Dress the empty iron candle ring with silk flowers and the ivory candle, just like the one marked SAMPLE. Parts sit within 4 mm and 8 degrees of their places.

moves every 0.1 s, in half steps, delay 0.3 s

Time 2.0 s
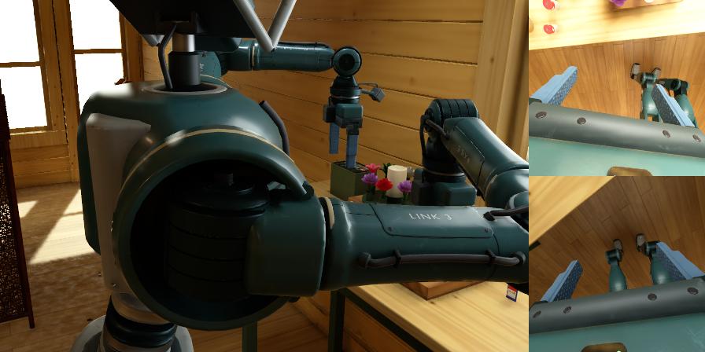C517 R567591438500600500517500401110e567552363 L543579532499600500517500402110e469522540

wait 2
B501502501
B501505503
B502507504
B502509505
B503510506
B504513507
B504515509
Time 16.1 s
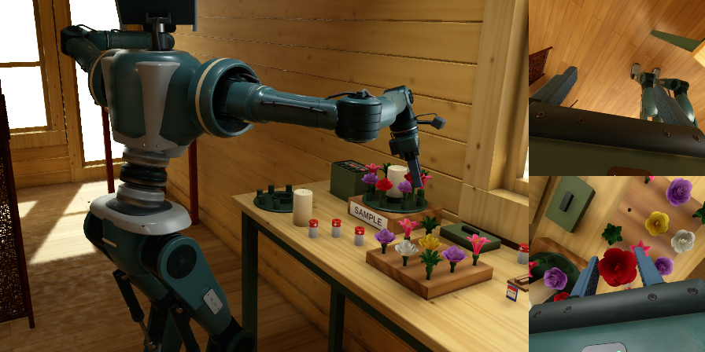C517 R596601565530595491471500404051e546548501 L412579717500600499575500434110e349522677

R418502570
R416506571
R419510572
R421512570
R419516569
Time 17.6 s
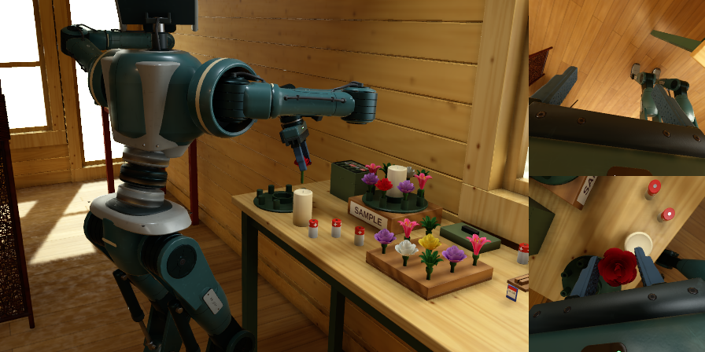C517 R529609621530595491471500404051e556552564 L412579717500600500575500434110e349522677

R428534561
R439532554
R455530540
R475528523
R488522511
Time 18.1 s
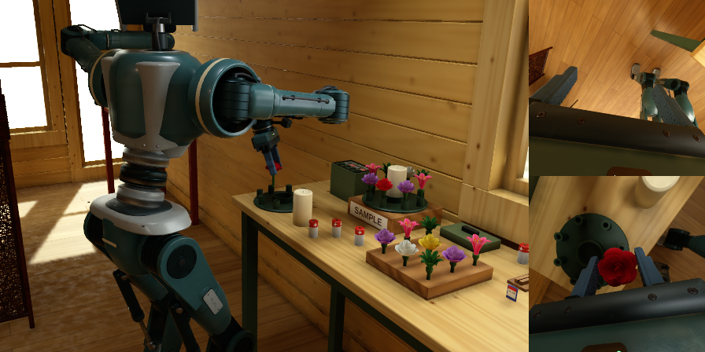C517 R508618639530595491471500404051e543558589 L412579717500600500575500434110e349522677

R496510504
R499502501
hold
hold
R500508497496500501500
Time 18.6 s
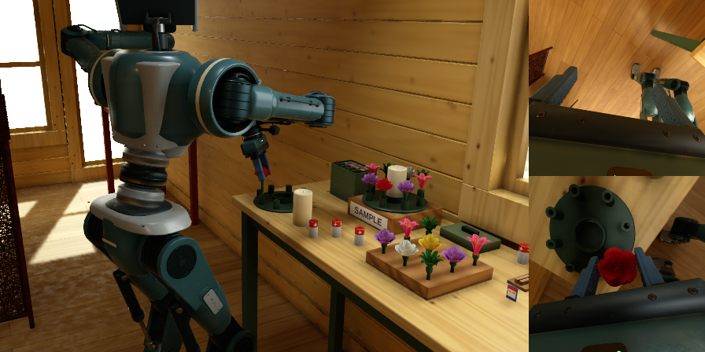C517 R501624645530595491471500404051e537562596 L412579717500600499575500434110e349522677

R500518494493500504500
R500520494
R501520499
R500522500
R500526500
R500528500
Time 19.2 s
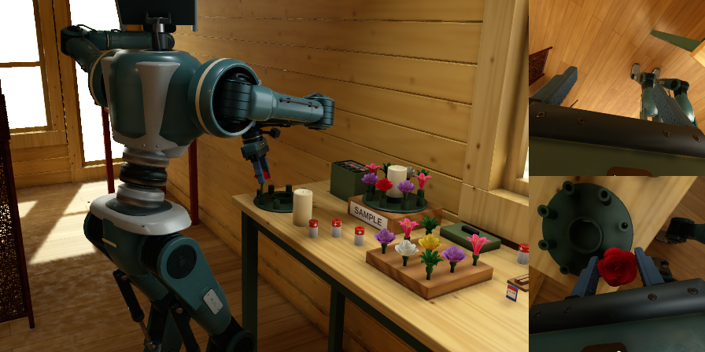C517 R501627644528595488471497404051e537563596 L412579717500600499575500434110e349522677

R500526500
R500516500
hold
hold
R500504500500500500514
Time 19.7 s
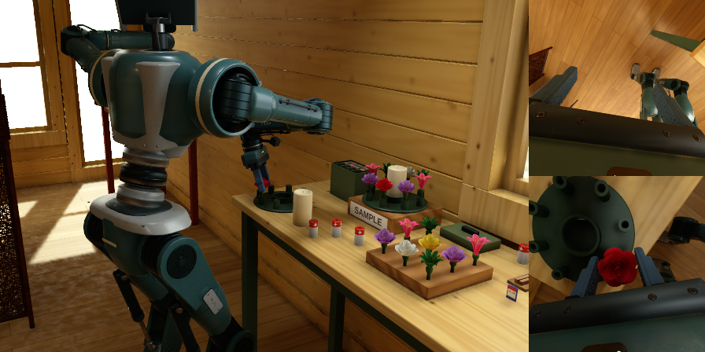C517 R501634644528595488471497404051e536566596 L412579717500600499575500434110e349522677

hold
hold
hold
R499486499
R500464500
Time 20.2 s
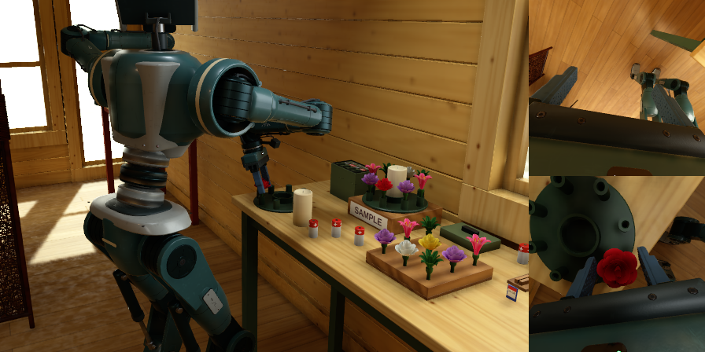C517 R501635644528595488471497404064e535567596 L412579717500600499575500434110e349522677

R503442497
R507426493
R522422480e529440482
R542428460500498500500e543432462
R559444443
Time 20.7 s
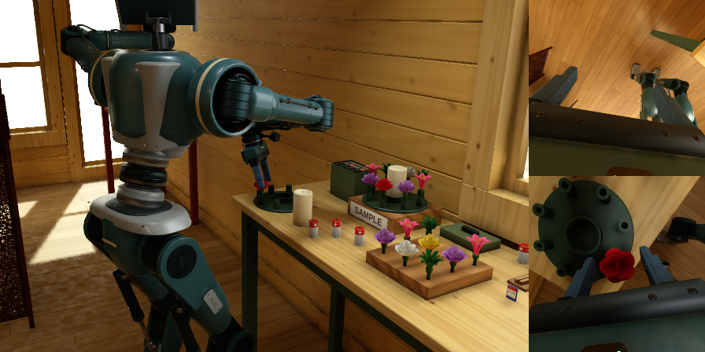C517 R501628644528595488471497404065e537563596 L412579717500600499575500434110e349522677

R569466431500498500500
R574484427
R577494424499498499500
R577502424499498499500
R577506424500498500500
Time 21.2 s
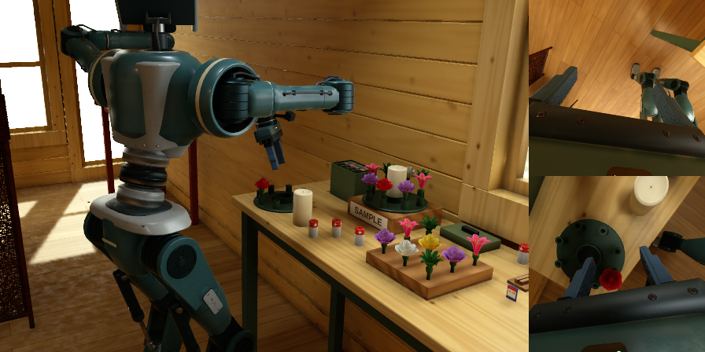C517 R513611632528595490472498404065e549550582 L412579717500600499575500434110e349522677

R577506427500496500500
R577506427
R575508425
R577510424500498500500
R577510424
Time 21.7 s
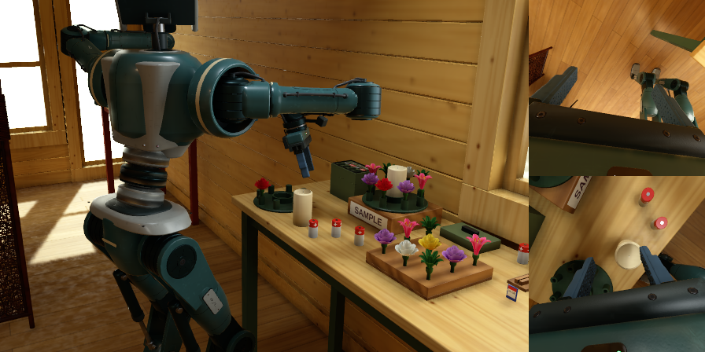C517 R535611612529595491475498403065e558548553 L412579717500600499575500434110e349522677

R575508425500498500500
R577508427500498497500
R577508427500498497500
R578508425500498500500
R578508425500496500500
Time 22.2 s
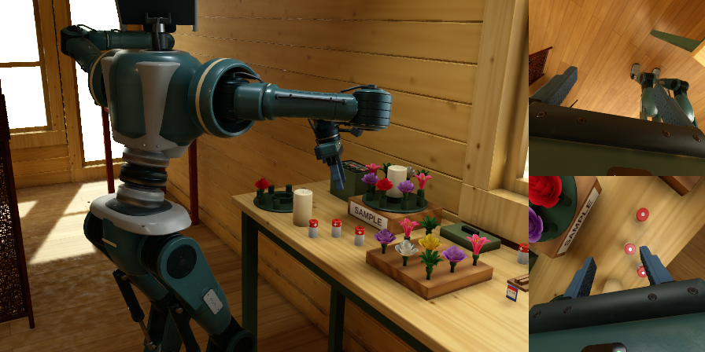C517 R556614591529595491477498403065e556548523 L412579717500600499575500434110e349522677

R577508424
R577506424501498499500
R578506425501498499500
R577508427
R577508424499498499500
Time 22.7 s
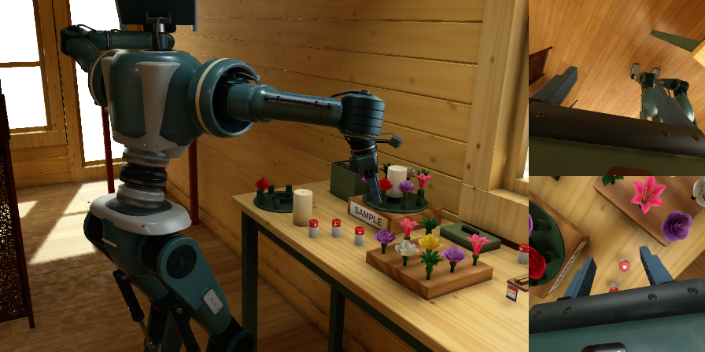C517 R577616571529595492479499402065e547548502 L412579717500600499575500434110e349522677

R577508424499496499500
R577506424
R577506427501498499500
R572506428501498499500
R566506436
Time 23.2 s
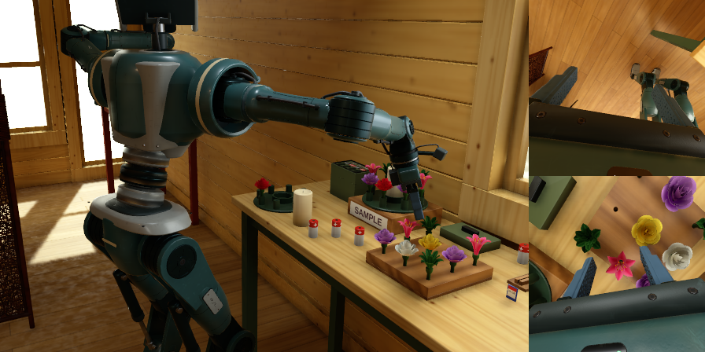C517 R599618550530595493482499402065e540547493 L412579717500600499575500434110e349522677

R554506447500498500500
R539504463
R524502479
R509500492
hold
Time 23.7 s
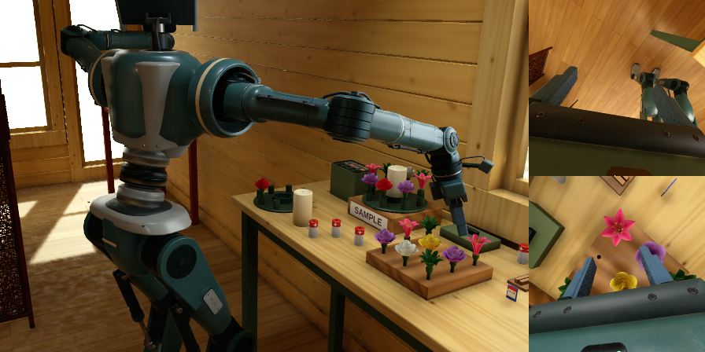C517 R617620532530595495483500401065e541547494 L412579717500600499575500434110e349522677

R500500500499500499500
hold
hold
R513516499500500500503
R527530500
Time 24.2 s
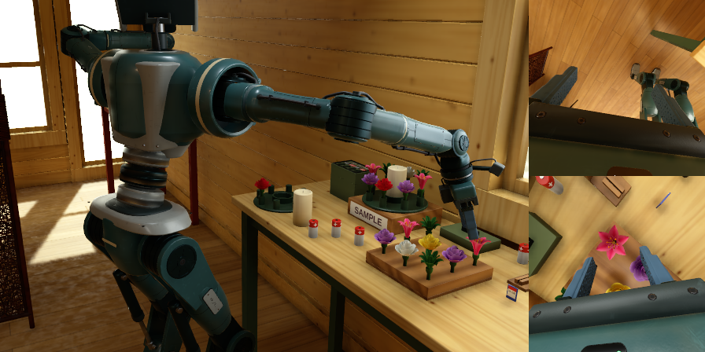C517 R621620530530595495484500401065e541547495 L412579717500600499575500434110e349522677

R533540498
R531542496
R521538497
R511530498e513502518
R506518498
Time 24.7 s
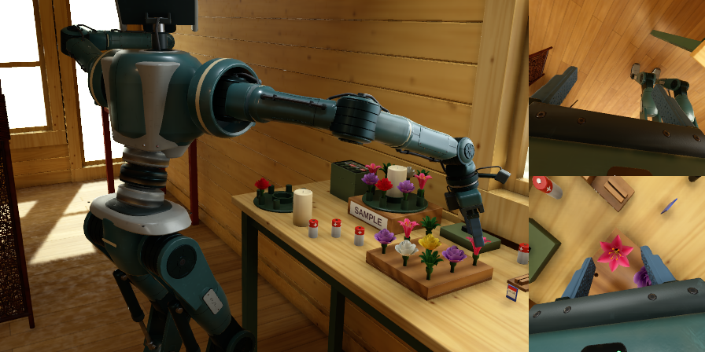C517 R624625530530595495484500401068e545549499 L412579717500600499575500434110e349522677

hold
hold
hold
R499500499500500500497
R500500500500500500496
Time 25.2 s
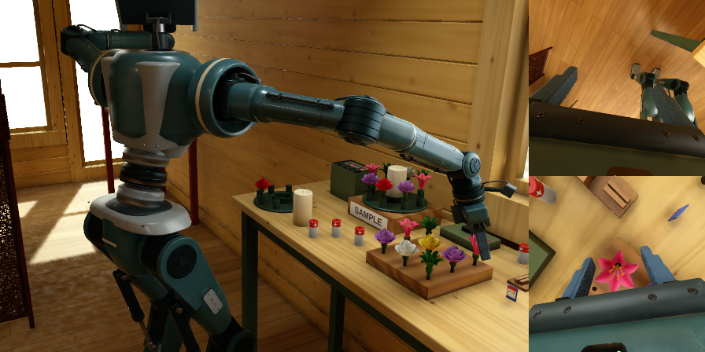C517 R629633529530595495484500401068e548550504 L412579717500600499575500434110e349522677

R500500500
R500500500500500500497
hold
R500500500500500500497
hold
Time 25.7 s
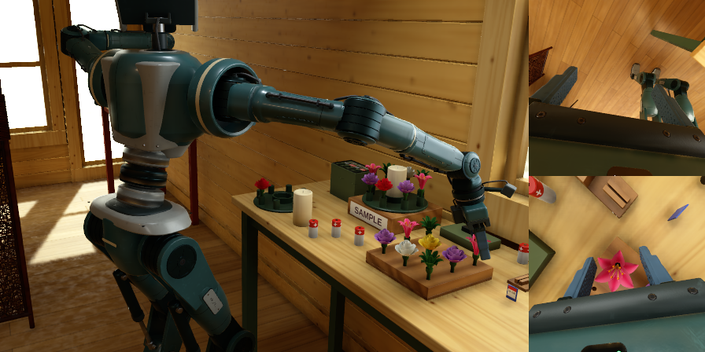C517 R629633529530595495484500401061e548550504 L412579717500600499575500434110e349522677

R500500500500500500497
hold
R500500500500500500497
hold
hold
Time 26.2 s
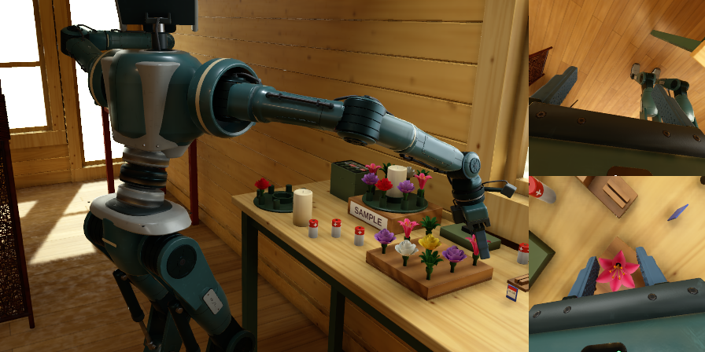C517 R629633529530595495484500401055e548550504 L412579717500600499575500434110e349522677

R500488500
R500468500
R496446504
R492428509
R482422522
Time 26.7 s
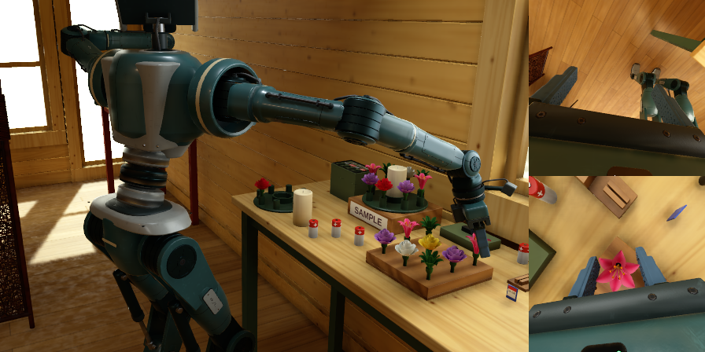C517 R629631529530595495484500401054e548550504 L412579717500600499575500434110e349522677

R464424540
R448438556
R439456567
R433476572501500501500
R430488578
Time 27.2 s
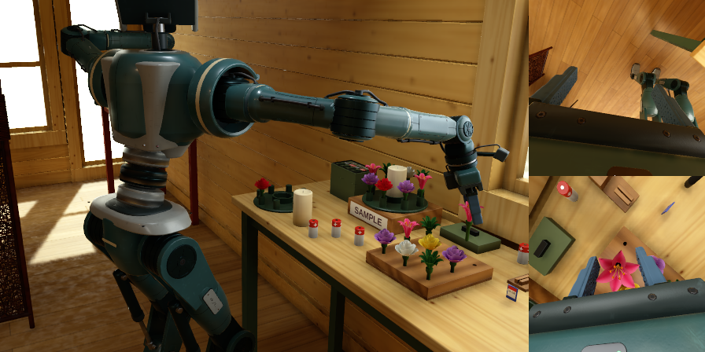C517 R623611535531595495484500401054e544547497 L412579717500600499575500434110e349522677

R429496579
R430502578
R427506578
R427508578
R430508578
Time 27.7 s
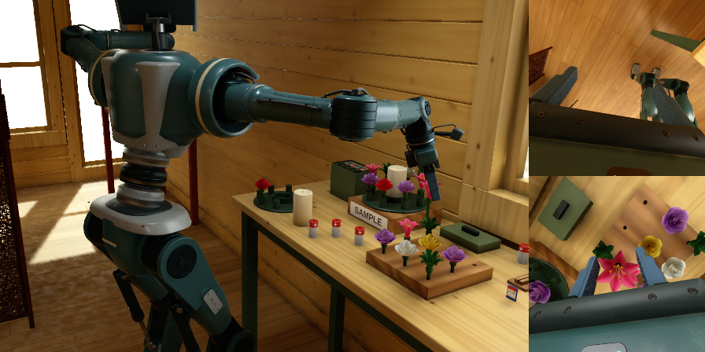C517 R604606555531595495484500401054e543547496 L412579717500600499575500434110e349522677

R430510578e527496543 Le500500500
R430510578e529494551
R430510575
R430514575
R429512576
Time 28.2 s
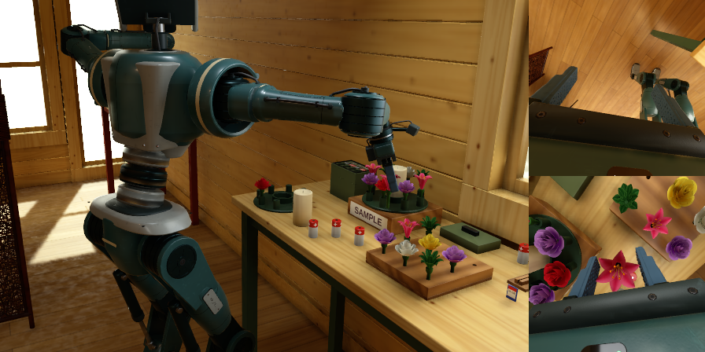C517 R584608577531595495484500401054e548547505 L412579717500600499575500434110e349522677

R427512578
R430512578e523504586
R432514577e519500590
R430514575
R430514575
